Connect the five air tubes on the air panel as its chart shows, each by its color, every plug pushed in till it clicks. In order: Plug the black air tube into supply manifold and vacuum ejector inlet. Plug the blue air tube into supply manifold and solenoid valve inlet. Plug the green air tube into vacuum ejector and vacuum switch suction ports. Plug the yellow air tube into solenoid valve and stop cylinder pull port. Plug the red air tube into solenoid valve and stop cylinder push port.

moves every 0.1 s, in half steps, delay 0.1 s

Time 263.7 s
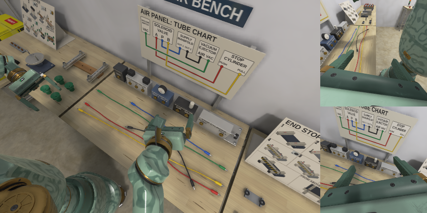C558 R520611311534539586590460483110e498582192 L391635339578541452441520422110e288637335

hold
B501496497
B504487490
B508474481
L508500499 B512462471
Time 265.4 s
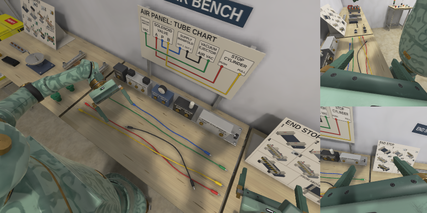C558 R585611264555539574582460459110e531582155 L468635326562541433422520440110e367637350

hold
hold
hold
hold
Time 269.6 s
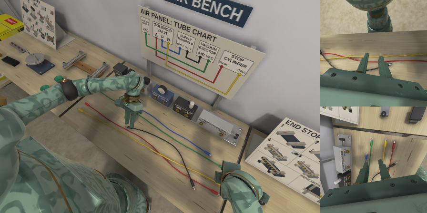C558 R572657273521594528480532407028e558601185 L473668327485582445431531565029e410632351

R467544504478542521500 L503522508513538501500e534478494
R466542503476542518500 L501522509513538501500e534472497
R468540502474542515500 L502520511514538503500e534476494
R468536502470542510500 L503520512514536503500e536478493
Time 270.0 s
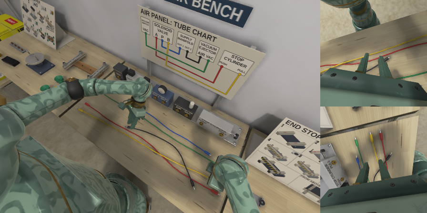C558 R565667274510599507448511415028e562608197 L474674329471587460452524585029e417628350

R468534502469544503500e508518571 L506518513512538504500e536480489
R468532502468542499500e506512572 L504518514513538506500e536480486
R471530502468540495500 L505516511512538507500e535482484
R472528501468540487500 L506514513512538507500e535482484
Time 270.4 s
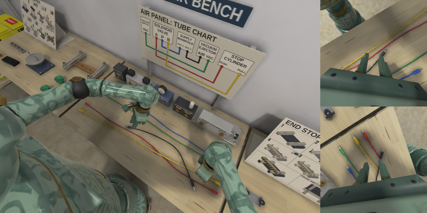C558 R558675274504598483424492435028e564613212 L475678331459589478478514596029e425623348

R475526502469538482500 L507514515512536507500e534486483
R476522504470536479500 L507512515513536509500e533486481
R479518504473530477500 L506510513513534509500e529492479
R484514505479524475500 L506508513510528508500e523498480
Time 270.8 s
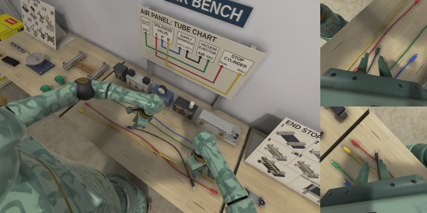C558 R553681275507591458408490462028e563615228 L477681334451587498505505600029e433620344

R488508503485516481500 L504506509506520506500e516500487
R492504503492510488500 L502504503504512502500e510498493
R498502501497504495500 L501500502
hold
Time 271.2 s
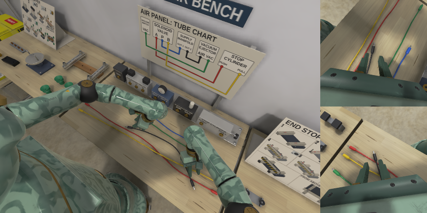C558 R550683276513584447403499475028e561614239 L478683337448584511520500598029e437620341

L499500498500500500500
hold
hold
R497498499
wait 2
R503500475500496500500 L494500499500500500491
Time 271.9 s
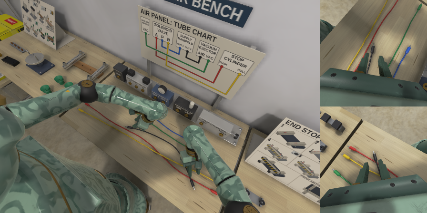C558 R550683276513583446403500475028e561614239 L478683336448584511521500598029e437619340

R505500452500490500500 L488500500
R507500441500490500500 L477498501
R506502446500490500500 L468498502
R503514467 L471498502500502500500
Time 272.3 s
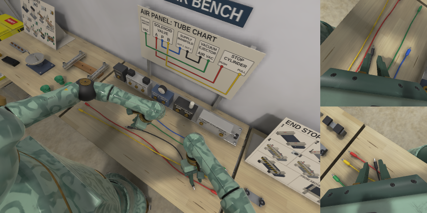C558 R551683266517583447405500470028e563613232 L474683337448584511521500598020e435619342

R501528487 L481502500
R501542497 L491516501
R500550500 L497530499
R500548500 L499544498
